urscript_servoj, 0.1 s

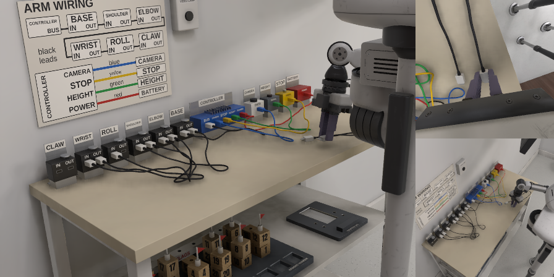R joints 107 88 -72 136 110 -96 -43, 496 -169 31, 5 19 -98, -96 26 0, 17. Torso joints 436. Base. Camera -255 920 460, 72 -63 -31, -67 -74 -6
servoj([1.8701, 1.5441, -1.2559, 2.3700, 1.9222, -1.6702, -0.7583])
rq_move(216)
set_torso([0.436])
set_base([0.000, 0.000, 0.0000])

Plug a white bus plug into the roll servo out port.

servoj([1.8456, 1.6082, -1.1421, 2.3405, 2.0377, -1.6968, -0.6823])
rq_move(255)
set_base([0.000, 0.000, -0.0004])
